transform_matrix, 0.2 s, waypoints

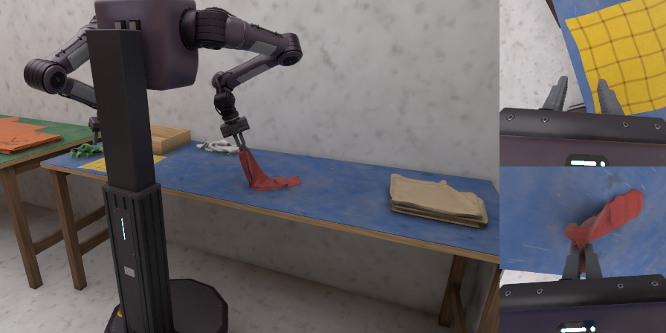R 303 -204 164, 17 -30 -94, 49 -80 34, 7. L 129 421 156, 8 46 -88, 94 -32 -8, 43. Base. Camera -869 -831 576, 84 43 -35, 45 -89 0
right matrix: 0.856 0.490 0.165 0.303 0.517 -0.801 -0.301 -0.204 -0.015 0.343 -0.939 0.164; gripper: 0.007
left matrix: 0.321 0.944 0.078 0.129 0.827 -0.319 0.463 0.421 0.462 -0.084 -0.883 0.156; gripper: 0.043
base: 0.000 0.000 0.000

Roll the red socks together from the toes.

right matrix: 0.861 0.499 0.098 0.310 0.500 -0.797 -0.339 -0.186 -0.091 0.341 -0.936 0.152; gripper: 0.005
left matrix: 0.321 0.944 0.078 0.129 0.827 -0.320 0.462 0.421 0.461 -0.084 -0.883 0.156
